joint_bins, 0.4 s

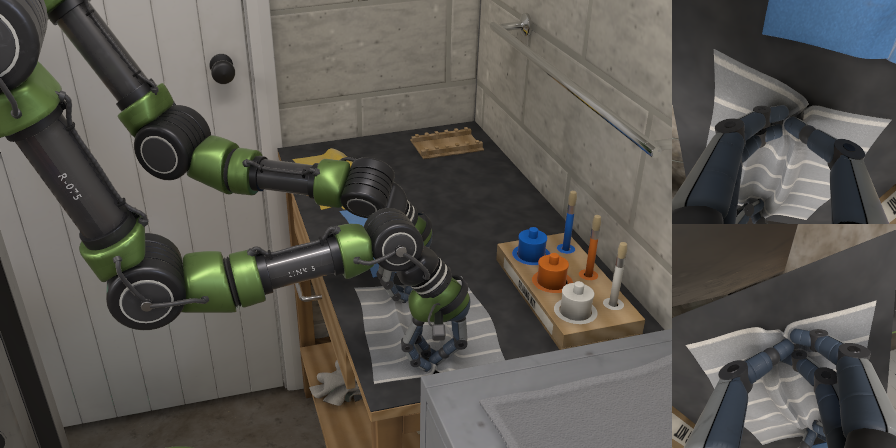R joints 0 11 86 -11 -59 -163, 598 -238 816, -2 0 -100, -97 25 2, 0, tips 0 2 141, 12 15 143, -12 -2 145. L joints -32 26 64 -28 -62 -132, 604 -56 815, -2 0 -100, 99 15 -2, 0, tips 0 9 141, 12 -4 144, -12 -7 143. Torso joints 658. Base. Camera 277 -1118 1649, 17 83 -53, 97 -22 -5

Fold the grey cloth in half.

127 126 146 129 113 125 0 128 128 128 128 128 128 128 128 128 128 120 155 138 119 107 0 128 127 128 128 128 128 128 129 128 128 128 128 128
